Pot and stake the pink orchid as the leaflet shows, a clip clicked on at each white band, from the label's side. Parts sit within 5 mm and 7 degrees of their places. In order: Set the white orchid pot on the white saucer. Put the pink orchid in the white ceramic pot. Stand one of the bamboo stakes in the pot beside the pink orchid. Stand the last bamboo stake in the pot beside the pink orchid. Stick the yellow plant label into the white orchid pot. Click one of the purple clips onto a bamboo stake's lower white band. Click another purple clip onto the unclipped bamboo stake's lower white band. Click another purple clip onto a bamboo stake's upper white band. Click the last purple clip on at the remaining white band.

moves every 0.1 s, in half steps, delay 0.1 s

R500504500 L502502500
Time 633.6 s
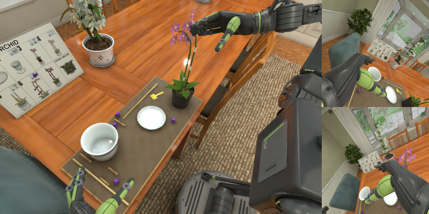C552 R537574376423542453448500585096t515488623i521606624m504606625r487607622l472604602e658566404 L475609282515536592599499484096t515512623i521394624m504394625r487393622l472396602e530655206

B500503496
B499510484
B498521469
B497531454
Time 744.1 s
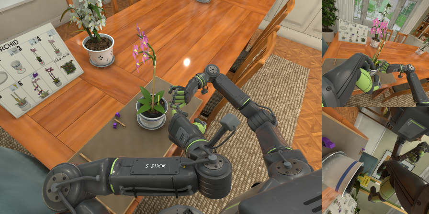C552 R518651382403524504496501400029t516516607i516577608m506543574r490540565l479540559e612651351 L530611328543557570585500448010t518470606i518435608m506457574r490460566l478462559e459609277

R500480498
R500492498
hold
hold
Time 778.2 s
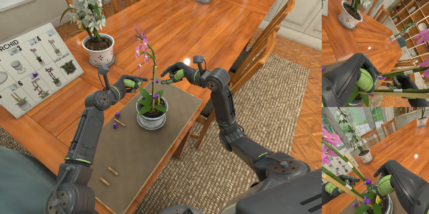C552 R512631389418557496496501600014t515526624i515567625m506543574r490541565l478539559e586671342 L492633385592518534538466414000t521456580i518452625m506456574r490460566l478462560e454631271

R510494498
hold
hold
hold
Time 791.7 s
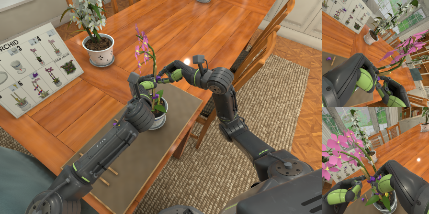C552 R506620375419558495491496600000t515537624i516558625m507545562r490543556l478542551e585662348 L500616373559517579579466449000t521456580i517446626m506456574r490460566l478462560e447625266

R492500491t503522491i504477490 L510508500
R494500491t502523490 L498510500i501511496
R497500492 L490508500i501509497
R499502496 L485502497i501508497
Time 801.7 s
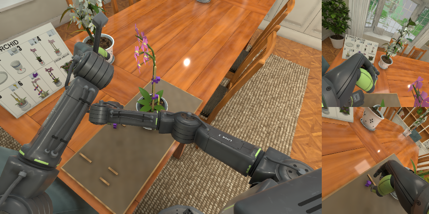C552 R457679369500600501513499599013t515527624i515567625m507543574r490540566l479539560e530634331 L459591373529557577594500465000t521456580i518453624m506456574r490460566l478462560e446594259

R506514501e501492504
R511528504498498500500e508492513
R513538506498496498500e510496512
R513540504e506498509
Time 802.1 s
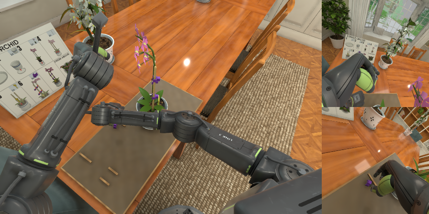C552 R458683370500600500512500599013t515527624i515567625m507543574r490540566l479539560e531634332 L459591373529557577594500465000t521456580i518453624m506456574r490460566l478462560e446594259

R508538501498498500500e503500506
R504532499e502498502
R502526498e493496497
R502520498e495494497
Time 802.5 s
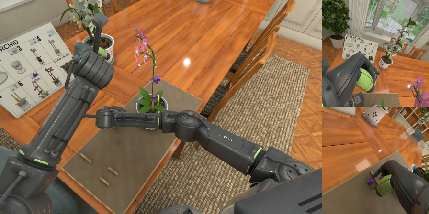C552 R459690370500600499511501599013t515527624i515567625m507543574r490540566l479539560e533636334 L459592373529557577594500465000t521456580i518453624m506456574r490460566l478462560e446594259

R502512500
hold
hold
hold
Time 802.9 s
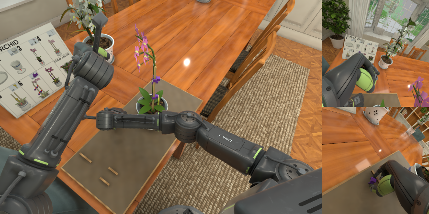C552 R459692370500600499511501599013t515527624i515567625m507543574r490540566l479539560e532636333 L459592373529557577594500465000t521456580i518453624m506456574r490460566l478462560e446594259

hold
R502500500498500502500t500503500i500496500
hold
R502500502498500502500t500503500i500495500
R502500500500500502500t500503500i500495500
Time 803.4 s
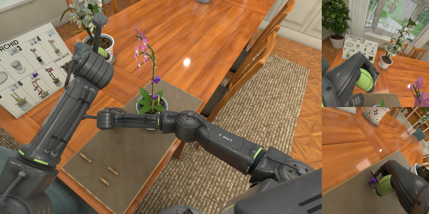C552 R459692370499600498511502599010t515529624i515564625m507543574r490540566l479539560e533636334 L459592373529557577594500465000t521456580i518453624m506456574r490460566l478462560e446594259

Rt500498500i500497500
Rt500508498i501492497m500500499r500500499l500501499
Rt502518494i503483493m500500497r500500497l501500497
Rt503526491i504478490
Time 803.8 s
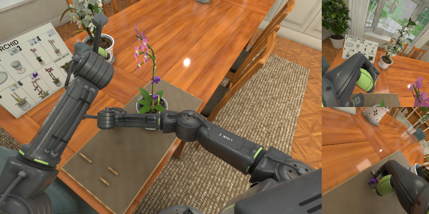C552 R459692370498600498511502599009t515529624i515561625m507543574r490540566l479539560e533636334 L459592373529557577594500465000t521456580i518453624m506456574r490460566l478462560e446594259

Rt502519494i503484494m500500497r500500497l501500497
Rt501514496i503486495m500500497r500500497l500500497
Rt501514495i503485494m500500497
Rt501517494i503483493m500500497r500500497l500500498
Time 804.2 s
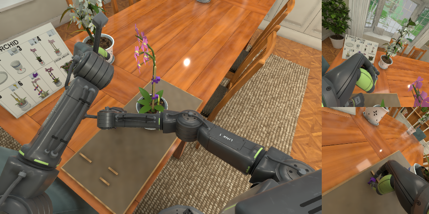C552 R459691370498600499511502599000t516535623i517557624m507543570r490540562l479539556e533636334 L459591373529557577594500465000t521456580i518453624m506456574r490460566l478462560e446594259

R502504500t501520493i502482493m500500497l500501498 L502498500
R502490500t502521492i502481492m500500497r500501498 L502480498501502494500
R504472497t502522492i501479491m500500497r500501498l500501498 L501454496503506485500
R506440487498500502500i503478490e512462522 L497426492508510474500
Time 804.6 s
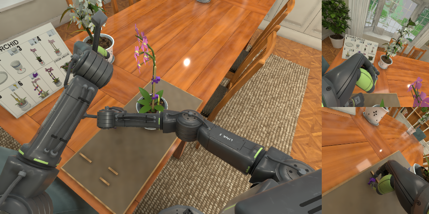C552 R459691370498600498511502599000t515535623i517557624m507543566r490540559l479540553e533635334 L459590373530556577594499465000t521456580i518453624m506456574r490460566l478462560e446594259

R511420472497500507500e520448535 L494408491510514466500
R520416452496500513500t503522491m500501499r499501499l500501499e532450543 L489416496513518457500
R532422438493502517500e543462545 L486436502514522453500
R546428437488504522500 L481466509516524453500
